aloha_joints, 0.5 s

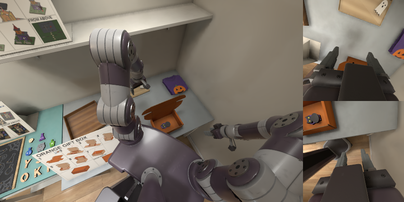R joints 21 4 58 103 52 23 -124, 345 -222 161, 12 28 -95, 81 -58 -6, 45. L joints 24 2 26 117 -8 30 46, 339 331 279, 4 9 -99, 90 -44 0, 88. Torso joints 799. Base. Camera 1 33 859, 45 25 -86, 49 -87 0
[0.425, 0.040, 0.450, 2.046, -0.131, 0.532, 0.801, 0.94, 0.359, 0.066, 1.008, 1.795, 0.910, 0.398, -2.165, 0.48, 0.799, 0.000, 0.000, 0.000]

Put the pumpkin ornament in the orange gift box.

[0.631, 0.373, 0.495, 1.772, -0.173, 0.411, 0.756, 0.94, 0.358, 0.067, 1.006, 1.795, 0.909, 0.397, -2.163, 0.48, 0.799, 0.000, 0.000, 0.000]
